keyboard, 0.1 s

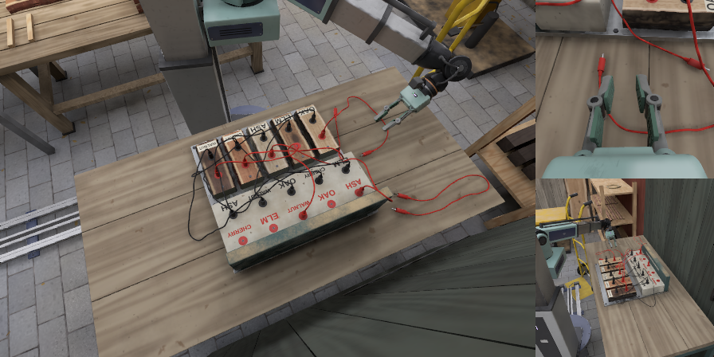R 358 716 513, -72 57 -39, -48 0 88, 29. Base. Camera 1606, -1 91 41, 100 1 0

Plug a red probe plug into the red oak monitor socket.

> d4 f3 s9 e2
